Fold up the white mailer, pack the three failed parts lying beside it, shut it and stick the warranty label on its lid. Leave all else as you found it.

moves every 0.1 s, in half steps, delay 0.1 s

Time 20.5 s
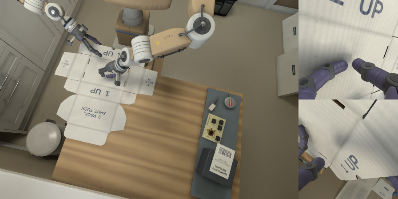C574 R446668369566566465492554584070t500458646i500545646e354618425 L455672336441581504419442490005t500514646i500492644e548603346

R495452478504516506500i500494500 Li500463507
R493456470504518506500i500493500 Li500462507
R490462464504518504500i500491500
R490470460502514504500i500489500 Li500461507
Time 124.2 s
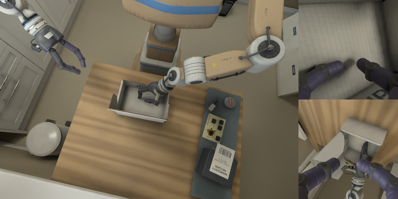C574 R444622320557569455518542589022t500480646i500519646e392588401 L502672306446584489419453535018t500520646i500486642e592596319

R502498502
L506524502t500506500i500451504
L506494502t500518500i500437498
L506456502t500528499i500423490
L508428500t500526499i500428486
L510416504
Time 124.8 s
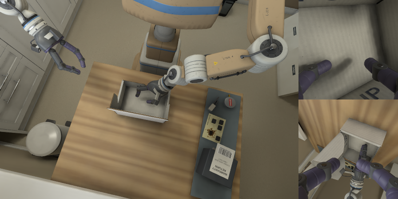C574 R444622320557569455518542589022t500480646i500519646e392588401 L502667306447584489419453535064t500536647i500456647e592592318

L523416519t500507500i500506502
L544428534500500500500i500529509
L574452532i500532510
L595476523i500522505
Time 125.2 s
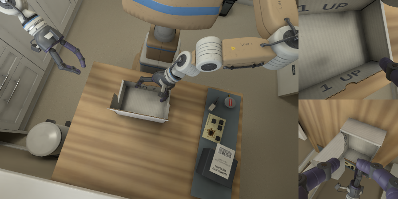C574 R444622320557569455518543589022t500480646i500519646e392587402 L507651309446584489419453535111t500553646i500425641e598582317

L607488509504490502500i500511502
L608494495510478506500
L592494488516462509500
L569494487521450511500
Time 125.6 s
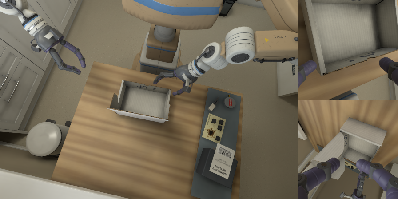C574 R444622320557569455518543589022t500480646i500519646e392587402 L528648311446583487417450526089t500553646i500447646e620581320

L553494485523442511500
L541492486521442511500
L535490486521442511500e521494511
L531492486521442513500e516492509
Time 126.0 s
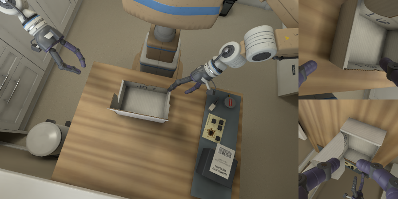C574 R444622320557569455518542589022t500480646i500519646e391587402 L541646307446581477420442484089t500553646i500447646e632583325

L529492487521442513500
L529492489523440513500
L527492487523440513500
L525490487521440513500
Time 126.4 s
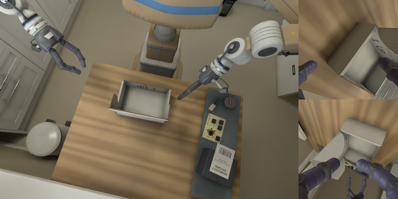C574 R444622320557569455518542589022t500480646i500519646e392587402 L547645304450580467442441444089t500553646i500447646e636581327

L525490487521442513500
L525492487523442513500
L527494485523442511500
L529492485521440511500
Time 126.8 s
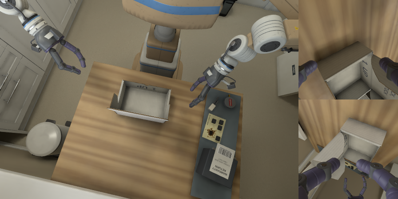C574 R444622320556569455518542589022t500480646i500519646e392587402 L553643300458582460479449417089t500553646i500447646e635579326

L531492484521440513500e490480496
L533494482523442513500e492468500
L537496478523440513500e496470502
L539498476521440513500e498470504
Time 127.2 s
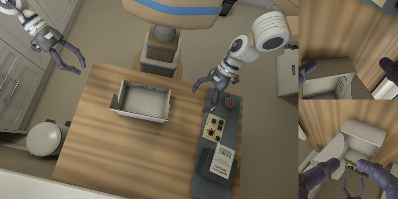C574 R444622320556569455518542589022t500480646i500519646e392588402 L559642296469585458522463410089t500553646i500447646e633574326

L547502472521440513500e508478508
L554504467521442513500
L564510463521442513500
L572514456523442511500
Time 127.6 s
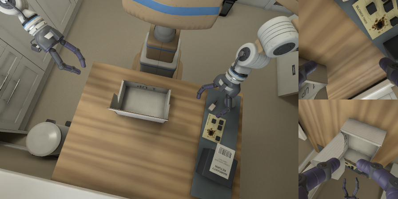C574 R444622320557569455518543589022t500480646i500519646e392588402 L569643290479589460563481425089t500553646i500447646e635570328

L576518452523440511500
L574518454521444511500
L551510471512462507500
hold
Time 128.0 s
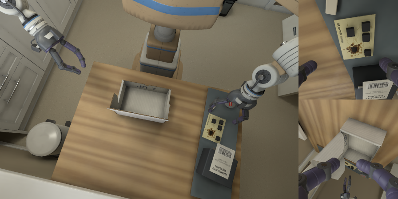C574 R444622320556569455518543589022t500480646i500519646e392588402 L585647280487594468590498457089t500553646i500447646e639573330

L502498502
hold
hold
hold
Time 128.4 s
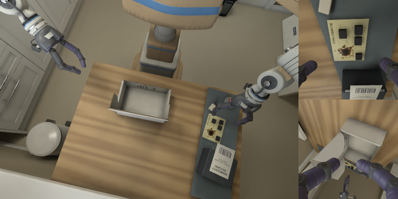C574 R444622320556569455518543589022t500480646i500519646e392588402 L588648279488594469593500463089t500553646i500447646e640574330

L502496500
hold
hold
L500498502
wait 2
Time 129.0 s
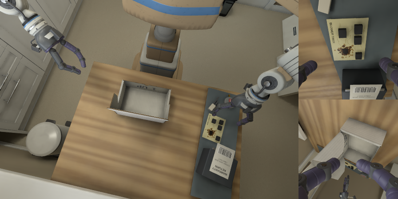C574 R444622320556569455518542589022t500480646i500519646e392588402 L588648278488594469593500462089t500553646i500447646e640574330

L498528490
L495556478500502502500
L493570474
L493568478e477528483
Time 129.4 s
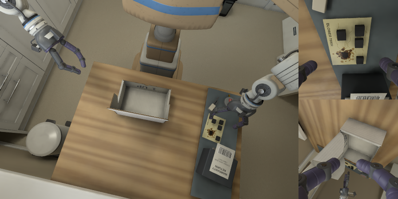C574 R444622320556569455518542589022t500480646i500519646e392588402 L587656275487594469592500462089t500553646i500447646e638577329

Re502502498 L495556486e479524489
L498542490498500500500
L500530494
L500522496
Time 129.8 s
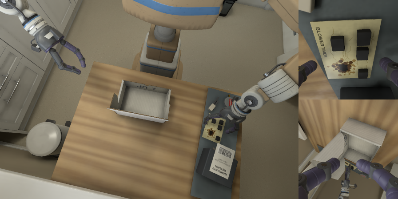C574 R444622320556569455518543589022t500480646i500519646e392588402 L585668272487594469592500462089t500553646i500447646e634583326

L500510500
L500502502
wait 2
Lt500497500i500506500
hold
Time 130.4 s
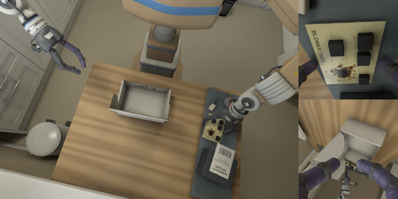C574 R444622320556569455518543589022t500480646i500519646e392588402 L585670271487594469592500462089t500553646i500447646e634585326

Li500506500
Lt500498500i500501500
Lt500498500
Lt500497500
Lt500496500
